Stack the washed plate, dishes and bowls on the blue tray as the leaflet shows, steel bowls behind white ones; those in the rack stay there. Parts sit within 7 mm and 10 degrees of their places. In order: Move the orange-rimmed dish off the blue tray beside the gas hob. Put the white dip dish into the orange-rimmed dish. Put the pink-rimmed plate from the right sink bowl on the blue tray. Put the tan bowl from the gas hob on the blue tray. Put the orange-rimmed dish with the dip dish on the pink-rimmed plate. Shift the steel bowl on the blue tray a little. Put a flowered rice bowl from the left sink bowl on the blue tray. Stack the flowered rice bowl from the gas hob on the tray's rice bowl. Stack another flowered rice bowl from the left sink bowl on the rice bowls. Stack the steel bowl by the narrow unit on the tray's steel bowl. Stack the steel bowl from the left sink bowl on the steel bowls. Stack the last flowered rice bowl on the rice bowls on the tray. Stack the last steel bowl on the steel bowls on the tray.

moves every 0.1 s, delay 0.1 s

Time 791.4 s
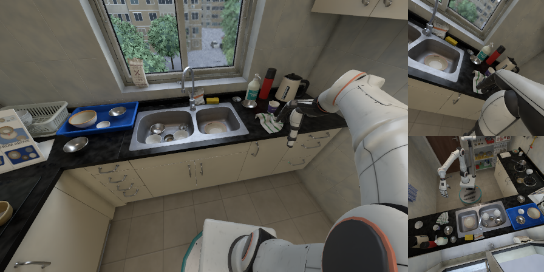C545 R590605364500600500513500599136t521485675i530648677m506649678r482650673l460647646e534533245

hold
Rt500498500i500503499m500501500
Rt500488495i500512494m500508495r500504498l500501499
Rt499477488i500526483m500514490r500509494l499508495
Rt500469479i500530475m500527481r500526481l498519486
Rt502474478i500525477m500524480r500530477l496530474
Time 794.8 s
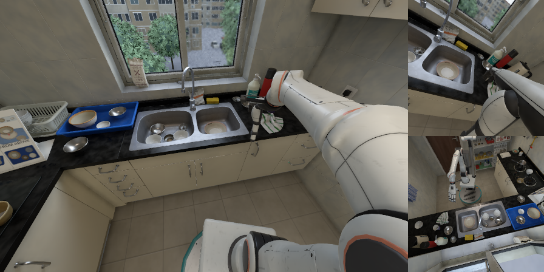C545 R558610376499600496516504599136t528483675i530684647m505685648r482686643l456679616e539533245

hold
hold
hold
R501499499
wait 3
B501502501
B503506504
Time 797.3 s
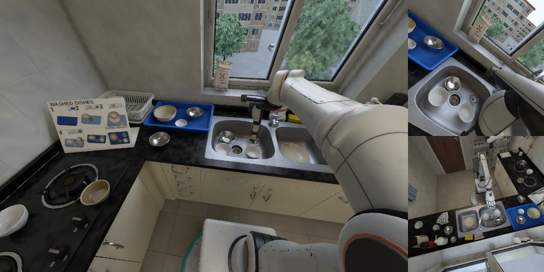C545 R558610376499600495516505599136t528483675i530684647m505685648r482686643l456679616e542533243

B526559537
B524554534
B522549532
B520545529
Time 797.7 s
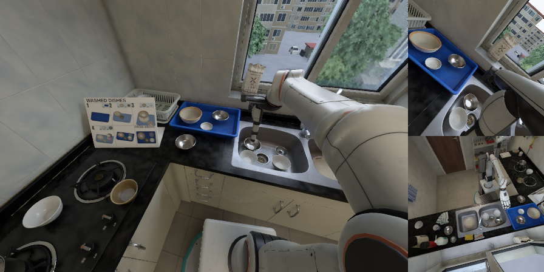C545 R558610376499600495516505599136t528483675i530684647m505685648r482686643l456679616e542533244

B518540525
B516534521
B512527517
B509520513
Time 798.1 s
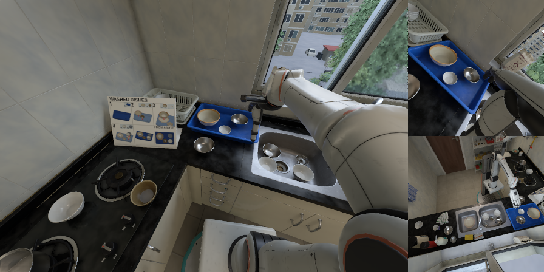C545 R558610376500600495516505599136t528483675i530684647m505685648r482686643l456679616e541533244

R501499498 B506513509
B503506504
hold
hold
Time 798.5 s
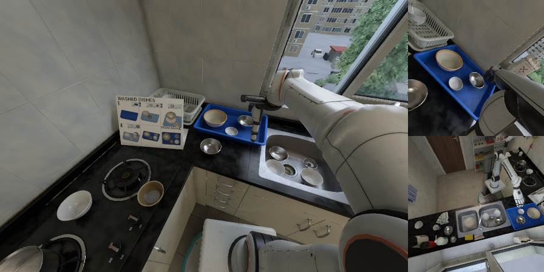C545 R558610376500600496516505599136t528483675i530684647m505685648r482686643l456679616e539533245

hold
hold
R494502509
R486506520
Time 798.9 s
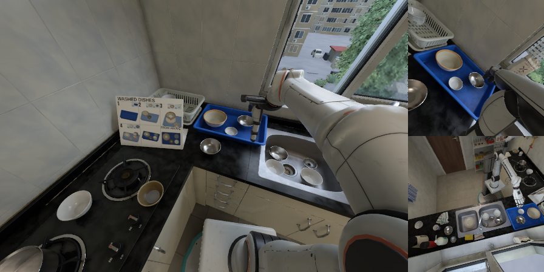C545 R558610377499600496516504599136t528483675i530684647m505685648r482686643l456679616e539533245

R479510532499500500500
R474511539
R472512543500500500500
R471513544500501500500
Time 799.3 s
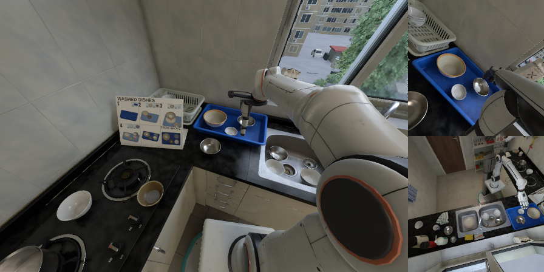C545 R548614391499600494516506599136t528483675i530684647m505685648r482686643l456679616e541532258

R471513543
R470512544501500501500
R471512543501500501500
R472512543
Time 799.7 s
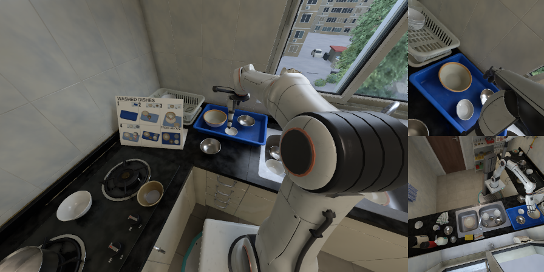C545 R535620410499600492517508598136t528483675i530684647m505685648r482686643l456679616e540535278

R471512544
R472512543501501501500
R472512542
R474511540
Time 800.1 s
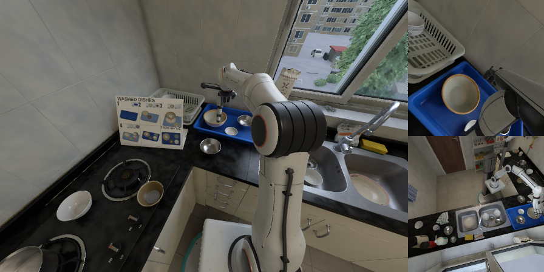C545 R523626429499600490518510598136t528483675i530684647m505685648r482686643l456679616e536544298

R479508532
R486505523501500500500
R493501512
R498500503
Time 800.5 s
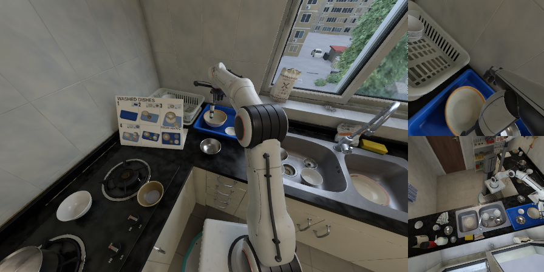C545 R514629442499599490518510598136t528483675i530684647m505685648r482686643l456679616e531555313

hold
hold
hold
hold
R502498499
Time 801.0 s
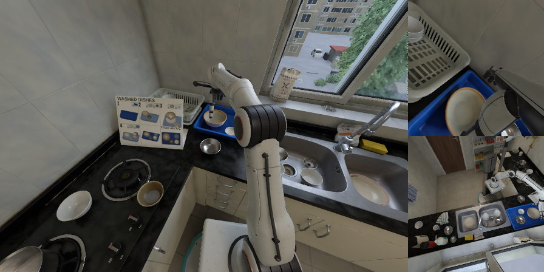C545 R514630443499600491518509598136t528483675i530684647m505685648r482686643l456679616e531555313

R502497499
hold
hold
hold
R501507498
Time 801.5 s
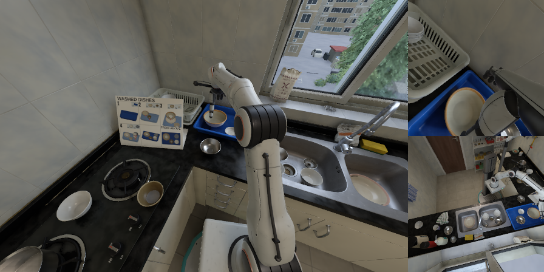C545 R514629443499600491518509598136t528483675i530684647m505685648r482686643l456679616e531555313

R501517497
R502527496
R502531496
R502530496501500501500
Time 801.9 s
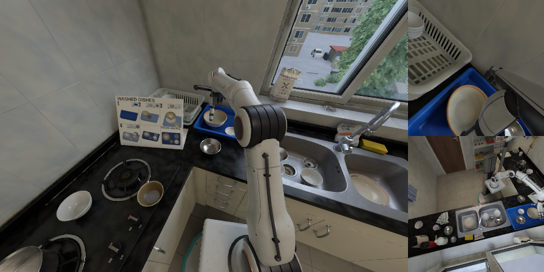C545 R515636442499600491518509598136t528483675i530684647m505685648r482686643l456679616e531555313

R502526497
R501518498
R500512499
R500505499
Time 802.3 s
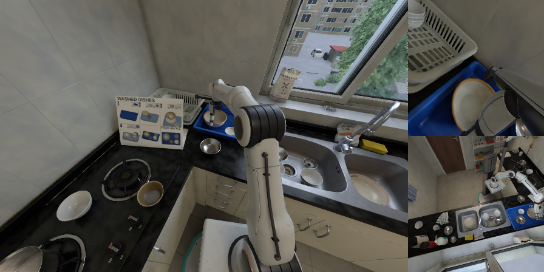C545 R515648441498600492518509598136t528483675i530684647m505685648r482686643l456679616e531556314

R501501499
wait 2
Rt493506501i500498503m500497503r500497503l501498503
Rt493508502i500495506m500495506r500494506l501496505
hold
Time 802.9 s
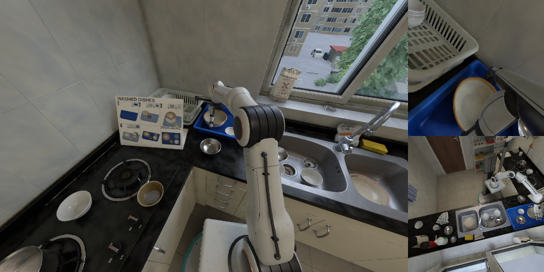C545 R515649441498600492518508598136t527484675i530684648m505685648r482686644l456679616e531556315

Rt499505501i500495505m500495505r500495505l501496505
Rt500503500i500499500m500500499r500495505l501499502
Rt500501500i500500499r500495505l501499502
Rt500509503i500495503m500497501r500496504l502496505
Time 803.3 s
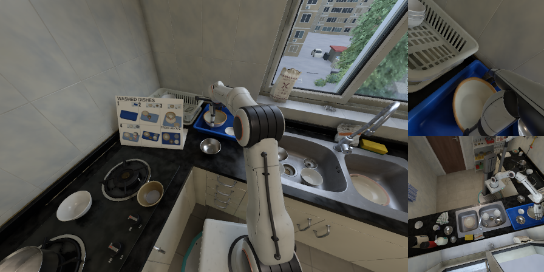C545 R515649441498600492518508598136t522491676i530680653m505680654r482679651l457675622e531556315

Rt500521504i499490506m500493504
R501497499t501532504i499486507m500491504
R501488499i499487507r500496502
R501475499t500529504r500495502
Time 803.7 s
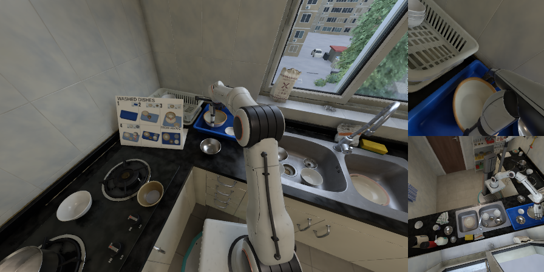C545 R515649441498600492518508598136t522495678i530679653m505680654r482676654l459671627e531556315

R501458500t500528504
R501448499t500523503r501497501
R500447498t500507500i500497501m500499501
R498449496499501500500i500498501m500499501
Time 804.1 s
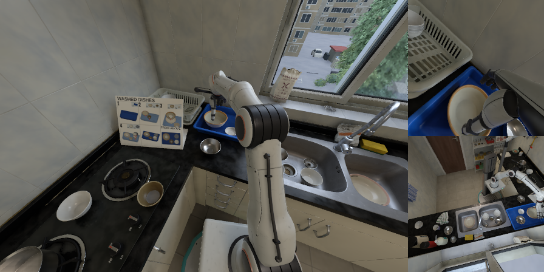C545 R515634441498600492518508598125t522523681i529666660m505672656r482671656l459670627e531554312

R493451489499504500500t500467495i501509497m500505500r500502500l501498502
R488456479500508499500t500468495i501508499m500502503r500499503l501496504
R481467467500511499500t500469495i501505500m500501503l501496504
R475478458499514500500t500481495i500498503m500496504r500496504l501496504
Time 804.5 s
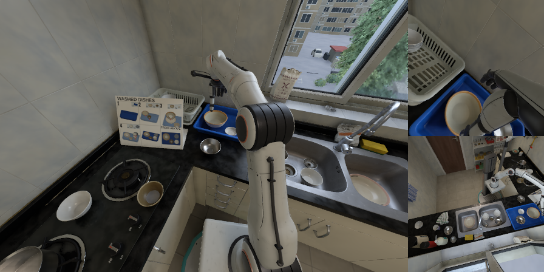C545 R512613437497600493524508597136t521501679i530673658m505676657r483672656l459669629e530550307

R474490455499515500500t500487497i500495504m500495504r500495504l500496504
R473496454498516499500t500495499i500495504m500495504r500495504l500495504
R471499453498517499500t500500501i500495504m500496504r500495504l500494505
R470500454498517499500t500504502i500496504m500496504r500495504l500495504
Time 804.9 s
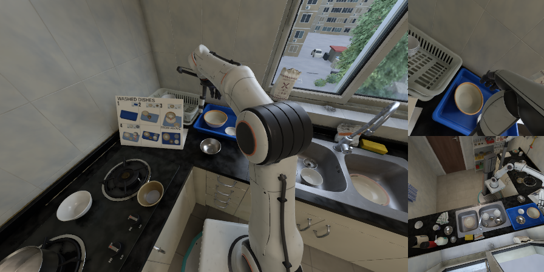C545 R501607419495600494546507589136t521483674i530669663m505670663r483667662l460663634e527542294

R469501455498516500500t500504502i500496504m500496504r500495504
R467501457498516500500t500504501i500495504m500495504r500495504l500496503
R464500460498516499500t500506501i500494504m500495504r500494504l500496503
R460502465498516499500t500506501i500494504m500495504r500494503l500496503
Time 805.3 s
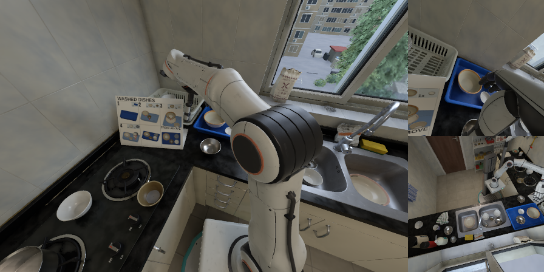C545 R487607400494600496567508574136t521488676i530664668m505665668r483661667l460658638e524539285

R456505475498515500500t500499500i500495504m500495504r500494503l500496503
R453509484498514500500t500494499i500495504m500494504r500494503l500495504
R460524491498511500500t500495499i500494503m500494503l500495503
R470540495498507500500t500501500i500492504m500494503r500495502l500495503
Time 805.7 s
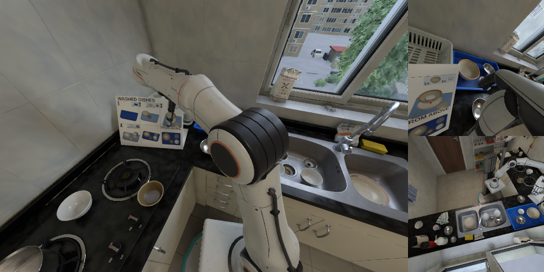C545 R469608389493600497583507556136t521489676i530657673m505659673r483653671l460652642e513544288

R483549497498504501500t500507501i500492504m500495503r499495501l500494504
R492548498m500495503l500495503
R499539498t500497499i500494502m500495502r500495500l500495502
R501527498t500495499i500495500m500495501r500495500l500498501
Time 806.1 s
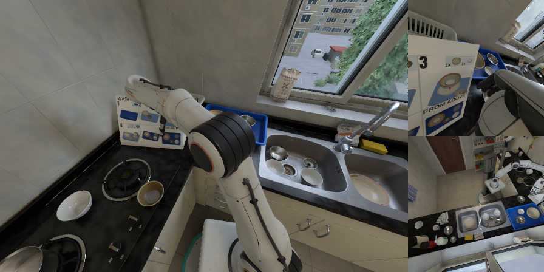C545 R460627388493600495587508549135t521493677i530647677m505652677r482647673l460643648e506549293

R501514498t500501500m500495501r500495500l500499500
Rt500507500m500494500r500495500l500506497
Ri500504498m500495500r500495500
R501499499t500505500m500495500r500495500
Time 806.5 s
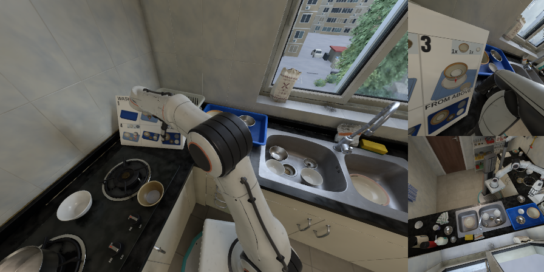C545 R460635388492600495586509550127t521493677i530636680m506645678r482641673l460641649e506550294

Rt500506500m500495500r500495500l500501500
Rt500507500i500511497m500495500r500495500
Rt500506500m500495500r500495500l500499501
R501500499t500506500m500495500r500495500l500496502
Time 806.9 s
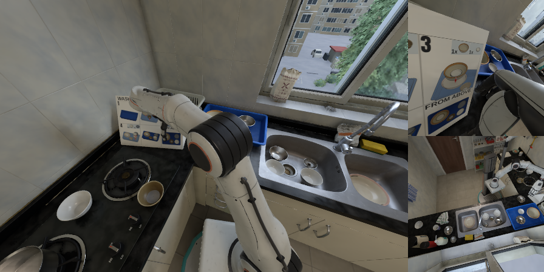C545 R460635388492600495586509550116t521501676i529638680m506639678r482634673l461645647e506550294

Rt500506500m500495500r500495500l500496502
Rm500495500r500495500l500501500
Rt500505500m500495500r500495500
Rt500505500m500495500r500495500l500501499
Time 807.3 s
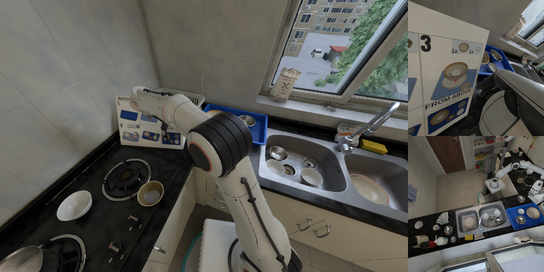C545 R460635388492600495586509550110t521508676i529647678m506633678r482628673l461641649e506550294

Rm500495500r500495500l500496502
Rt500504500m500495500r500495500l500495503
Rt500487500i500488501m500506500r500511500
Rt500481500i500493500m500513500r500516500l499503499
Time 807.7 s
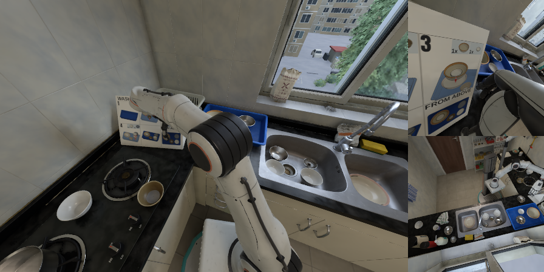C545 R460635388492600495586509550103t521513676i529647678m506626678r482622673l461637651e506550294

Rt501482501i500501500m500518500r500522500l499508496
Rt501486499i501513497m500518499r500519499l499512494
Rt500482494i500515494m500516496r500519496l500512493
Rt499480491i500513493m500516493r500516493l501513491
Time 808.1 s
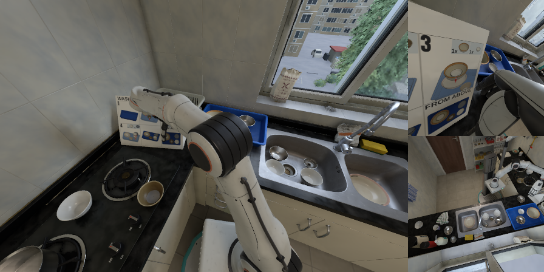C545 R460635388492600495586509550132t522492677i530646678m506644678r482645673l460644647e506550294

Rt499481490i500514491m500516490r500516490l500515488
Rt504480489i500522486m500518488r500517487l499517486
Rt499482488i500524483m500519486r500519485l497516485
Rt498481484i500517484m500518484r500518483l496515484
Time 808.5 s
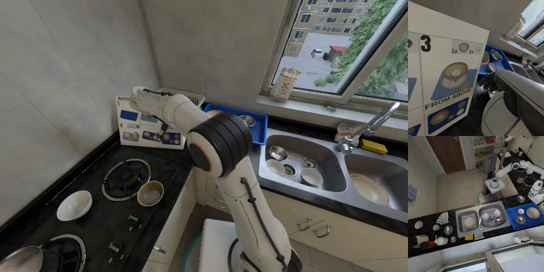C545 R460635388493600495586509550136t522468666i530663668m506665667r482666662l460663634e506550294

Rt497487487i500509490m500510489r500510489
Rt500493492i500505492m500506492r500506493l498508491
Rt505506508i500504495m500503496r500503497l500501499
Rt507518516
